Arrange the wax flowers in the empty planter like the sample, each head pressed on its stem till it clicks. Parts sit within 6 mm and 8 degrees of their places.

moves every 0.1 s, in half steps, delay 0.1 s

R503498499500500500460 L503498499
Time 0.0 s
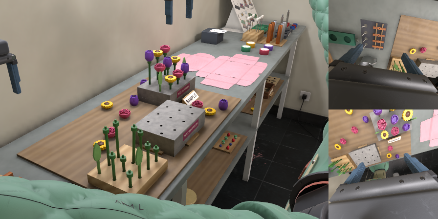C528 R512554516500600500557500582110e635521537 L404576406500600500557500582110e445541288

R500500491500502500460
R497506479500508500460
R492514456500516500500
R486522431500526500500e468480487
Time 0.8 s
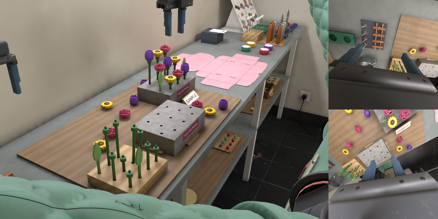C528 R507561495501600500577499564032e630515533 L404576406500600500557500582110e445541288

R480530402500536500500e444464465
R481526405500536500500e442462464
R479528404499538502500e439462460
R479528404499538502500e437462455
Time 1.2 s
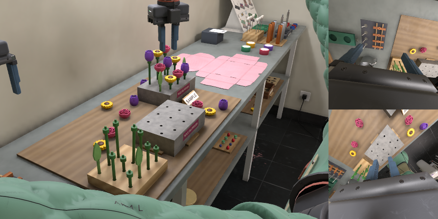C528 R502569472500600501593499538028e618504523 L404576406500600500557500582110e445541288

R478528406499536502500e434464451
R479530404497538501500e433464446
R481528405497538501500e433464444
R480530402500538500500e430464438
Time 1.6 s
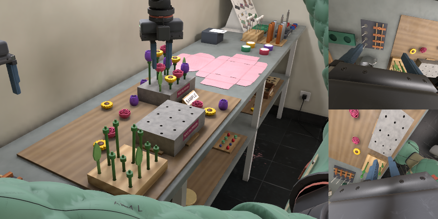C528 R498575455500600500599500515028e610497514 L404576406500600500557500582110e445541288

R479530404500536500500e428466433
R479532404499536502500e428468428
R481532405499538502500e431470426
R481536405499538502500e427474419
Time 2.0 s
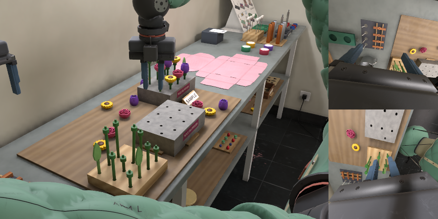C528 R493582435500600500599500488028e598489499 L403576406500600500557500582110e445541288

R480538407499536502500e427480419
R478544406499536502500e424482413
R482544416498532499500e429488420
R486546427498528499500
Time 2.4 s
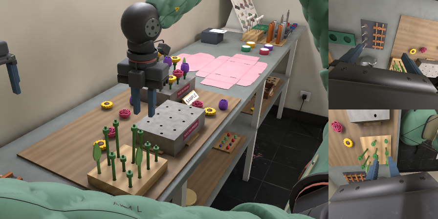C528 R488592413500600500592500460028e583481477 L404576406500600500557500582110e445541288

R492544447499522502500
R496538467499514502500
R500524487
R503514495
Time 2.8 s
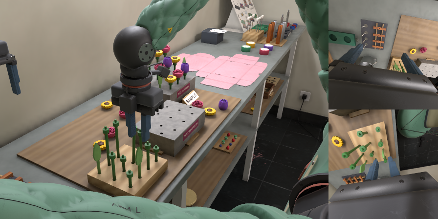C528 R486600405500600500587500450028e577481469 L404576406500600500557500582110e445540288

R503504499
hold
hold
hold
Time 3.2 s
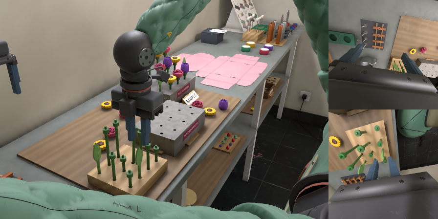C528 R486601405500600500587500450028e575481468 L404576406500600500557500582110e445540288

R504498502
hold
hold
R505496503
hold
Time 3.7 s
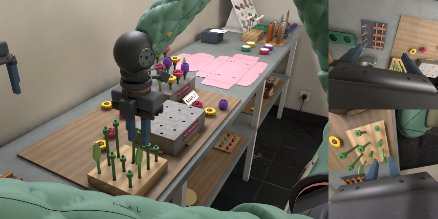C528 R486601405500600500587500450028e575481468 L404576406500600500557500582110e445540288

hold
R504496500
hold
hold
R503510499
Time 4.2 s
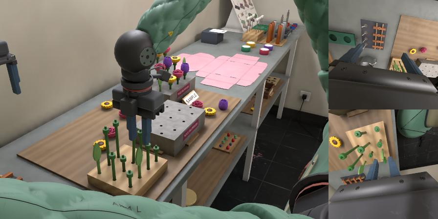C528 R486601405500600500587500450028e576481469 L404576406500600500557500582110e445541288

R503524499500502500500
R503540499e466514488
R502548501
R504542502
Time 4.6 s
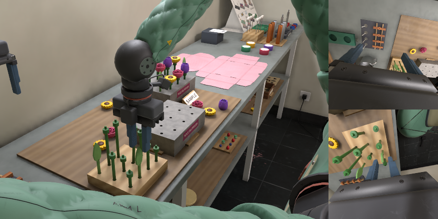C528 R486607405500600500586500449028e573482467 L404577406500600500557500582110e445541288

R504528500
R504510500
hold
R502496501
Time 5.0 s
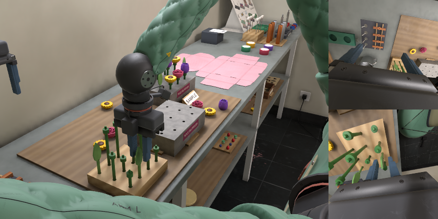C528 R486613405500600500586500450028e570483466 L404576406500600500557500582110e445541288

R502498501500500500472
hold
hold
hold
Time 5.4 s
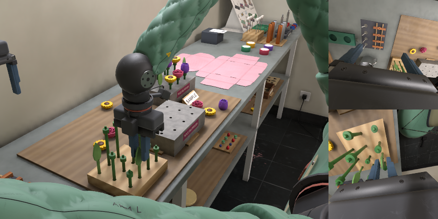C528 R486613405501600500586500450009e569484466 L404576406500600500557500582110e445541288

hold
R504498500500500500500
hold
hold
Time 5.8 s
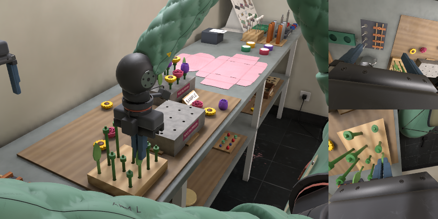C528 R486613405500600500586500450004e570483466 L404576406500600500557500582110e445541288

R504484500
R504466500
R504438500e515496511
R504418502e525492512 L504494500
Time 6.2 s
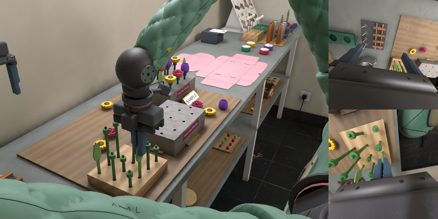C528 R486609405500600500586500449004e571483466 L403577406500600500557500582110e445541288

R505402504e532490517
R506396511e536492522
R509398522e531504546
R513410533e524518567
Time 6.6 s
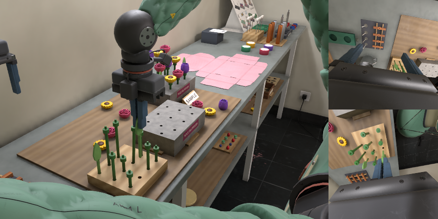C528 R487589406500600500586500450004e581479469 L404576406500600500557500582110e445540288

R517434548
R522458561
R528490573
R531516583
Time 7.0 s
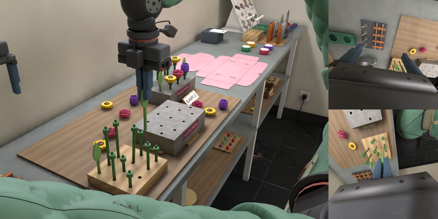C528 R490577417500600500586500450004e590481482 L404576406500600500557500582110e445541288

R533538589e514548588
R531548590e511554589
R526548581
R524538567
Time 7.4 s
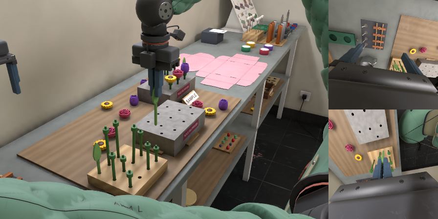C528 R496587437500600500586500450004e598490501 L404576406500600500557500582110e445541288

R521526550
R518516537
R509504522
R506500511
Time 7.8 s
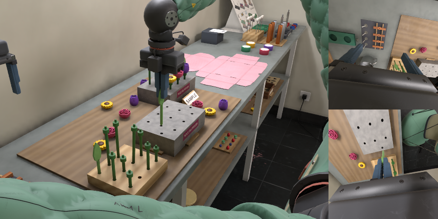C528 R499591445500600500586500450004e601493506 L404576406500600500557500582110e445541288

hold
R504498502
hold
hold
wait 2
